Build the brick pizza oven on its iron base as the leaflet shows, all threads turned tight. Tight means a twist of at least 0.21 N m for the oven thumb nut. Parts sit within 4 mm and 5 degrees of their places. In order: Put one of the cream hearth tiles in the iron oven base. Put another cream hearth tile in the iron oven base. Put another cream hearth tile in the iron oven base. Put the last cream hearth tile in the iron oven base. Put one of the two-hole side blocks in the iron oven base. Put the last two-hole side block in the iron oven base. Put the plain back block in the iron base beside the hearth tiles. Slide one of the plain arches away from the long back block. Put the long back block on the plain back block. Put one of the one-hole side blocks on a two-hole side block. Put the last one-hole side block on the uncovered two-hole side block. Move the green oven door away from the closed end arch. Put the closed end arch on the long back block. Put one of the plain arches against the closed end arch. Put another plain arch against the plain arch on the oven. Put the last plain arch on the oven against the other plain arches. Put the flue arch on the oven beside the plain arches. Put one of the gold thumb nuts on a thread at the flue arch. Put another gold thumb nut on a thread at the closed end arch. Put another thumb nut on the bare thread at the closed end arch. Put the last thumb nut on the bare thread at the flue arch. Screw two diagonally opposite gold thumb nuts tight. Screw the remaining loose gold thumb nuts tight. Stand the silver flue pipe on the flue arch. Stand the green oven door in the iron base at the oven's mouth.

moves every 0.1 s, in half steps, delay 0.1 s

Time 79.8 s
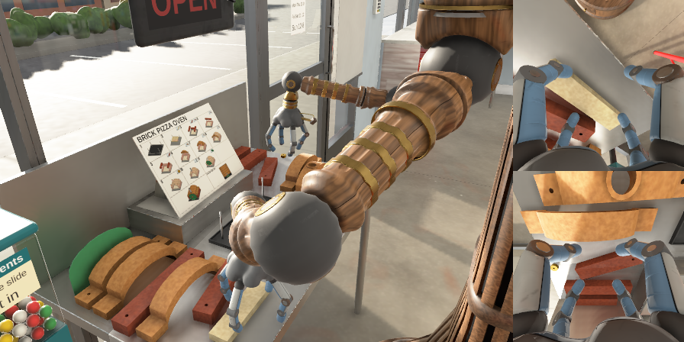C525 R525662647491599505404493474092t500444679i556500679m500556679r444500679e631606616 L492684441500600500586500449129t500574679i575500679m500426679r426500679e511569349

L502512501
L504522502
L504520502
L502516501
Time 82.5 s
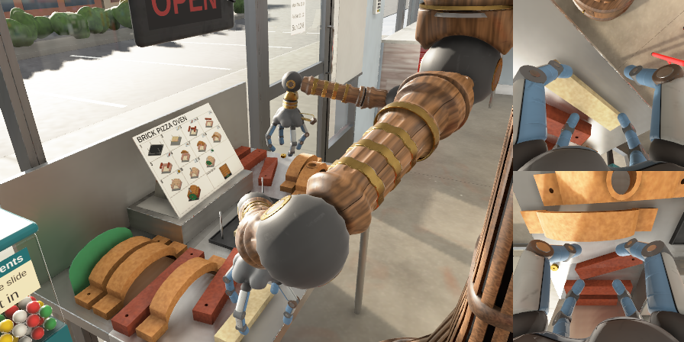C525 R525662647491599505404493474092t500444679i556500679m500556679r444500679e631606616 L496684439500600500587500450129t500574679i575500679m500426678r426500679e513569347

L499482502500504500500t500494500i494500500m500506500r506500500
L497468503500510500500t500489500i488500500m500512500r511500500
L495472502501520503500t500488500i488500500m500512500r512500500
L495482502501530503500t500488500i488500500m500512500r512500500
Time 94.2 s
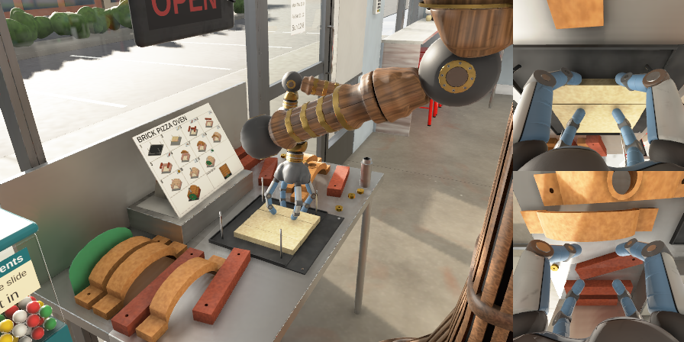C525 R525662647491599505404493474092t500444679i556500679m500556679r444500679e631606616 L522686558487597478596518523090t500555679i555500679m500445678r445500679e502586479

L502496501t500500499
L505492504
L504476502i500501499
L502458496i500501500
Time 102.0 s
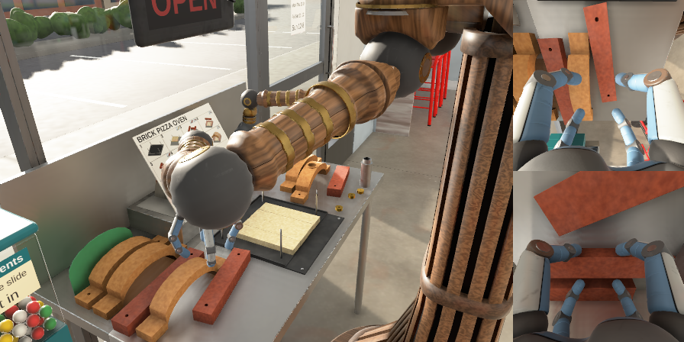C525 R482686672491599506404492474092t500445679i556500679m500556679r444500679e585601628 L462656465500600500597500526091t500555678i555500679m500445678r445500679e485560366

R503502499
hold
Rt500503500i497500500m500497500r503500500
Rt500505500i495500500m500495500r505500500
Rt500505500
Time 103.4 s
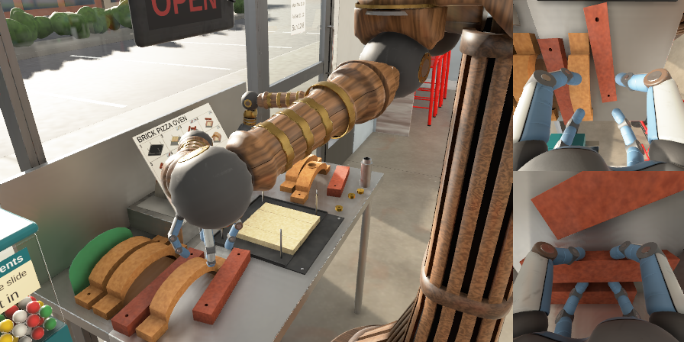C525 R483686672491599506404492475073t500453678i545497677m497545677r454503678e585602628 L462657465500600500597500526091t500555678i555500679m500445678r445500679e485560366

R542418468500490500500i479506492r523494492
R560422456501482498500r523493492e567512516
R572432448499472497500e570512515
R573444446497466497500e568512509
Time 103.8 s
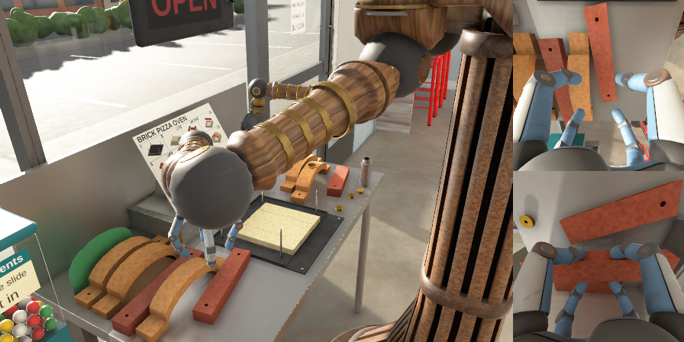C525 R495669663490599505408493462073t500453678i545497677m498545677r454503678e603606632 L462656465500600500597500526091t500555678i555500679m500445678r445500679e485560366

R572450448497464497500i479508492m505479492r523491491e562508507
R573458446497464497500e561506505
R573462446497462497500e559506504
R573464446497462497500i479508492m507479492r523490491e558504503
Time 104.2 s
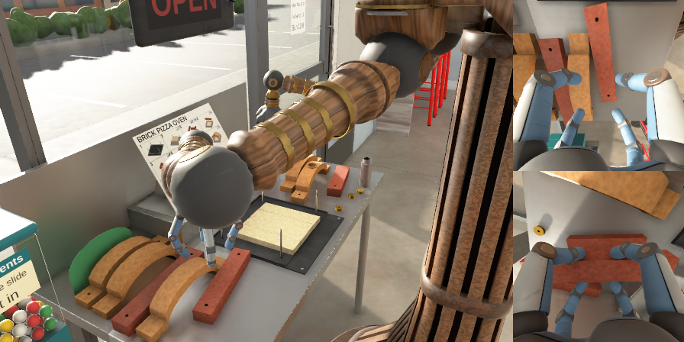C525 R511660651491600503422494438073t500453678i545497677m497546677r454503678e619609632 L462656465500600500597500526091t500555678i555500679m500445678r445500679e485560366

R574464445497462497500e556502500
R571464446499462497500i479509492r523489491e560482513
R570466443499462497500e562458529
R567466440497462497500e560440539
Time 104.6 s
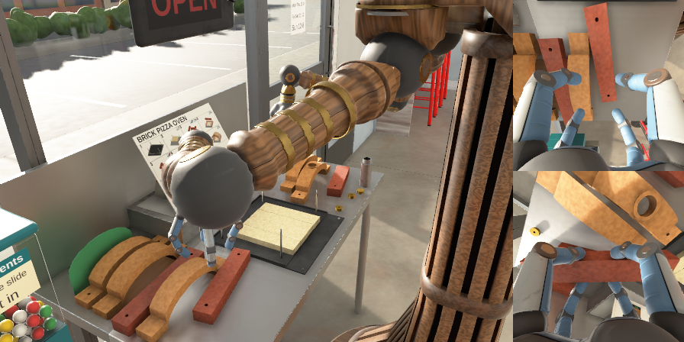C525 R526654639491600501442496418073t500453678i545497677m498546677r454502678e634606634 L462656465500600500597500526091t500555678i555500679m500445678r445500679e485560366

R561468433497462497500i479510492m508479492r523488491e549452528
R551470426496462498500e534468517
R540472417496462498500e521454527
R524474413496462498500i479511492m509479492r523486491e499454528
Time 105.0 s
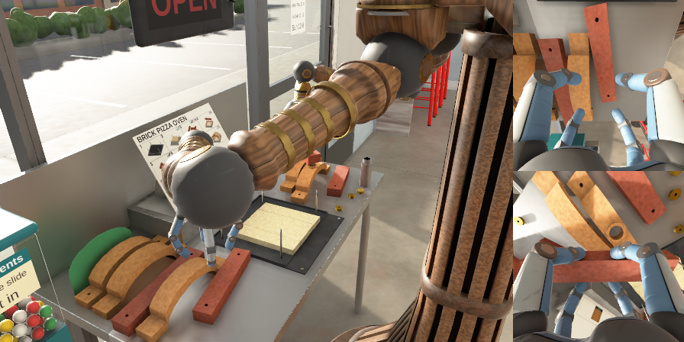C525 R537649623492600498468496405073t500453678i545497677m498546677r454502678e644596640 L462656465500600500597500526091t500555678i555500679m500445678r445500679e485560366

R509478408496462498500e478476517
R492484407496464498500e456492512
R479486408496464498500e441498512
R470490409497462501500i479512492m510479492r523485491e427500508
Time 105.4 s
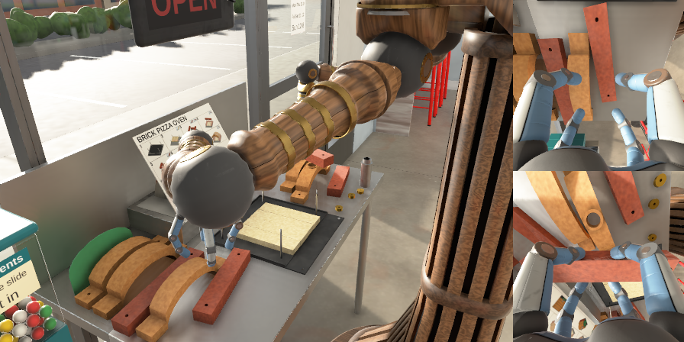C525 R537646606494600495492495400073t500453678i545498677m498545677r454502678e640594642 L462656465500600500597500526091t500555678i555500679m500445678r445500679e485560366

R463496408497462501500e420502505
R460504406497468501500e414508498
R459510408497472501500i479513492m511479492r523485490e414512492
R468518423497480501500e430516485
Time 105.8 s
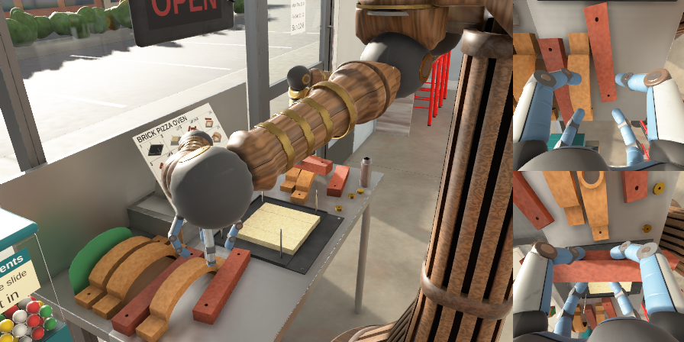C525 R527648583495600492521493402073t500453678i546498678m498546678r453502678e618595642 L462657465500600500597500526091t500555678i555500679m500445678r445500679e485560366

R476526444499490502500e452518484
R486530466e476518485
R496528483i479514492m512479492e494516489
R502512496499500502500e502508496
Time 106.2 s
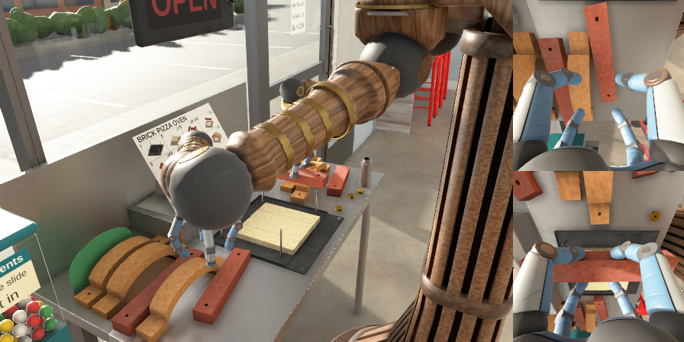C525 R523655574496600492526493404073t500453678i546498678m498546678r453502678e611598639 L462657465500600500597500526091t500555678i555500679m500445678r445500679e485560366

Re500502500
hold
R502494501t499517494i479515491m513478491
hold
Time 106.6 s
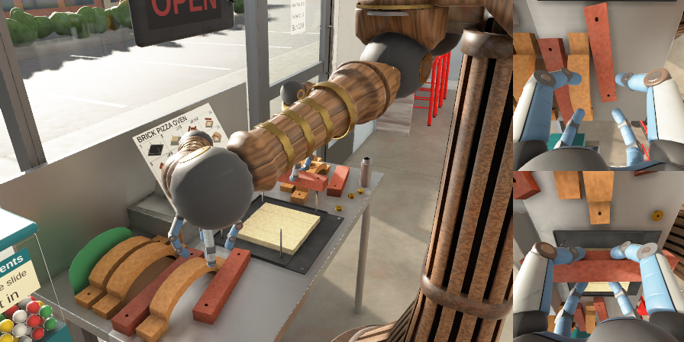C525 R523656574495600492526493404073t500453678i546498678m498546678r453502678e612600638 L462656465500600500597500526091t500555678i555500679m500445678r445500679e485560366

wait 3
R504492502t499517494i479516491m514478491
hold
R502492501
hold
Rt499517494m515478491
hold
hold
R502500501498500499500
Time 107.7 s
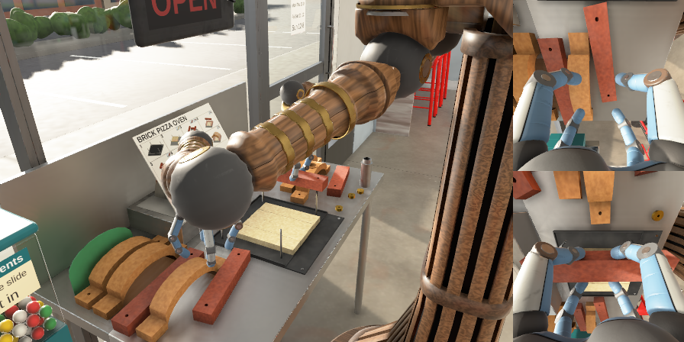C525 R523656574495600492526493404073t500453678i546498678m498546678r454502678e612600638 L462657465500600500597500526091t500555678i555500679m500445678r445500679e485560366

R501504503
R500504504499502497500
R501504503
R502504501
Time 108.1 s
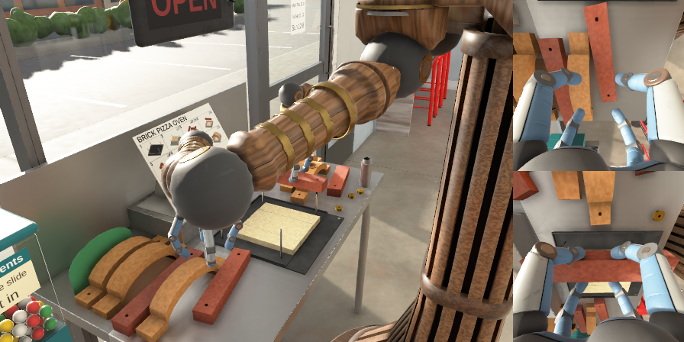C525 R522659574496600491525492404073t500453678i546498678m498546678r454502678e612600638 L462657465500600500597500526091t500555678i555500679m500445678r445500679e485560366

R502506501
R502506501
R503502499
hold
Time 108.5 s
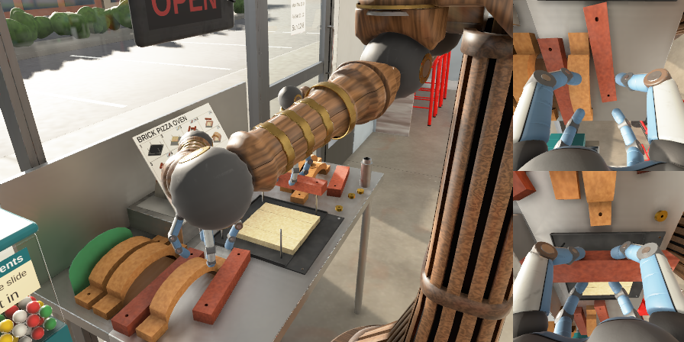C525 R522661574496600491525492403073t500453678i546498678m498546678r454502678e612601637 L462657465500600500597500526091t500555678i555500679m500445678r445500679e485560366

hold
hold
R504518502
R505544504
R506558502
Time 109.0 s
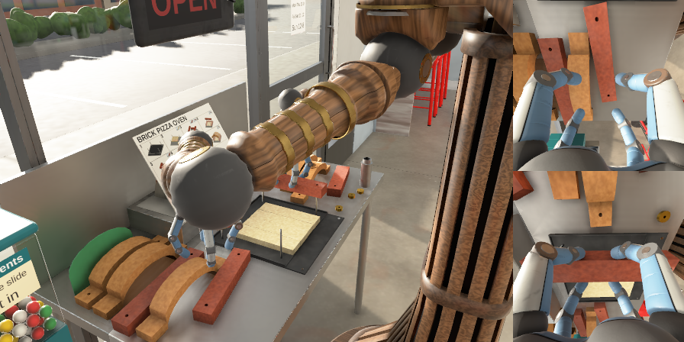C525 R522665574496600491525492404073t500453678i546498678m498546678r454502678e613602637 L462657465500600500597500526091t500555678i555500679m500445678r445500679e485560366

R504562502
R504562502
R504556502
R504540502
